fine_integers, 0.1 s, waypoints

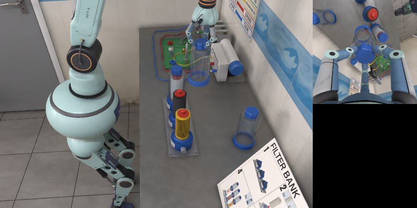R 441 -25 400, -3 7 -100, -52 85 7, 43, tips 0 -29 146, 25 15 146, -27 16 146. Base. Camera 248 -941 931, 1 74 -68, 100 -4 -3
44103,-2524,40033,8410,-30174,-1143,4318,0,-2850,14580,2522,1473,14593,-2691,1554,14585,0,0,0

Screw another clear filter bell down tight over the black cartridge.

39688,-4843,41687,11785,-28839,-1049,2885,0,-544,13562,-262,-184,13071,89,-96,13146,23,-21,3
